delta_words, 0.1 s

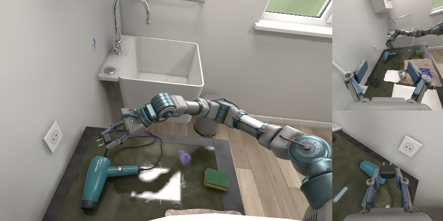R -147 532 384, -80 52 -29, -48 -27 84, 35. L 59 309 -231, -25 14 96, 93 33 19, 96. Base. Camera 1479, 6 70 71, 100 -9 0

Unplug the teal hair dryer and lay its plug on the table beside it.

R right 27 up 5 near 4 tipaway 4 ccw 8 tipleft 1 close 35 L right 0 B500500500
